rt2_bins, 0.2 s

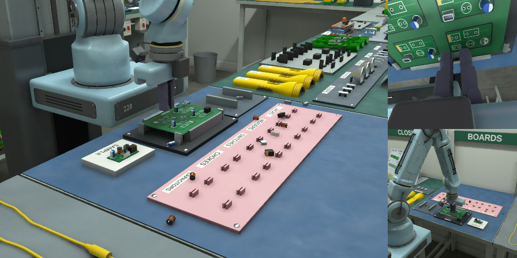R 370 -133 50, 0 0 -100, 0 -100 0, 8. Base. Camera 839 -766 319, -50 78 -38, 84 54 0

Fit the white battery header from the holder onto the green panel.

0 127 128 124 128 128 128 255 128 128 128
